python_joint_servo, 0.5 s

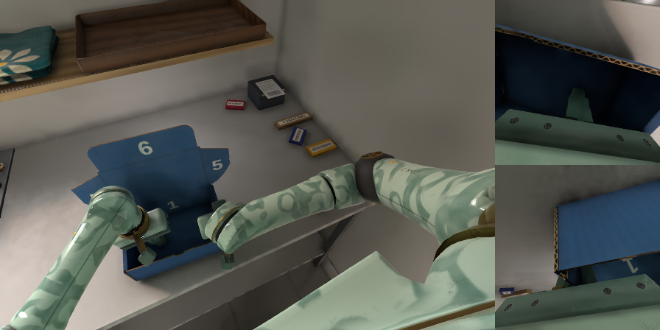R joints 48 30 -87 110 39 -101 124, 431 -108 36, 57 -6 -82, 13 99 1, 13. L joints 36 12 -48 86 69 -109 74, 448 54 16, 4 -16 -99, 13 98 -15, 0. Torso joints 332. Base. Camera 133 -35 622, 55 -29 -78, -47 -88 0
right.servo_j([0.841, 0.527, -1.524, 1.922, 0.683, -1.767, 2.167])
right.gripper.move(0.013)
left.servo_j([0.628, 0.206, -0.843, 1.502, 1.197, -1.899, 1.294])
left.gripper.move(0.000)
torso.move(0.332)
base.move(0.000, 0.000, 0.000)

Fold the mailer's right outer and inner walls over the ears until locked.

right.servo_j([0.843, 0.533, -1.522, 1.924, 0.690, -1.772, 2.162])
right.gripper.move(0.000)
left.servo_j([0.620, 0.206, -0.846, 1.477, 1.171, -1.863, 1.266])
